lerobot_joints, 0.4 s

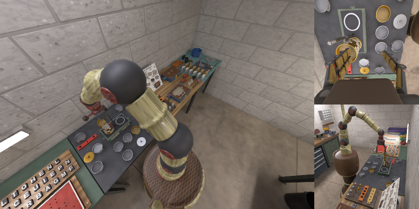R joints -9 6 28 98 0 47 98, 547 84 262, 1 0 -100, -100 0 -1, 96. Torso joints 276. Base. Camera 25 136 961, 40 -48 -79, -77 -64 0
{"j1.pos": -9.0, "j2.pos": 5.9, "j3.pos": 28.4, "j4.pos": 98.3, "j5.pos": 0.4, "j6.pos": 46.5, "j7.pos": 98.4, "grip.pos": 73, "t1.pos": 275.8, "forward.pos": 0.0, "left.pos": 0.0, "turn_left.pos": 0.0}

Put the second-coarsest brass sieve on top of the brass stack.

{"j1.pos": -3.6, "j2.pos": 1.7, "j3.pos": 33.1, "j4.pos": 106.6, "j5.pos": 0.5, "j6.pos": 38.4, "j7.pos": 93.0, "grip.pos": 73, "t1.pos": 275.7, "forward.pos": -0.1, "left.pos": 0.0, "turn_left.pos": 0.0}
